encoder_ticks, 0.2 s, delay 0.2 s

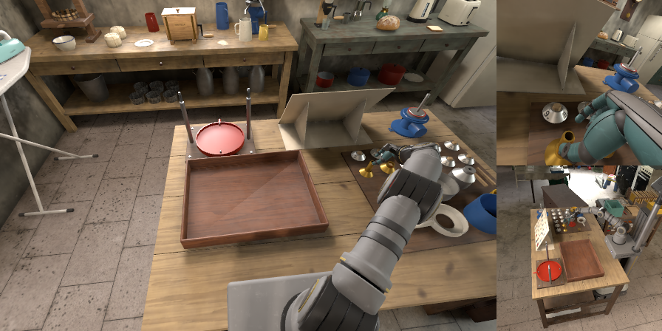R joints 46 66 -5 50 52 39 -35, 560 -401 100, 26 34 -90, 79 -61 0, 23, tips 13 15 104, 13 64 105, 5 37 62. Torso joints 572. Base. Head -6 49. Camera 17 150 741, 66 -7 -75, -10 -99 0
2574,2795,1992,2622,2642,2494,1646,23,13,15,104,13,64,105,5,37,62,572,0,0,2048,1982,2603

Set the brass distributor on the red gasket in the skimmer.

2575,2836,1998,2590,2645,2484,1641,23,13,16,104,13,64,105,5,37,62,572,0,0,2048,1982,2603
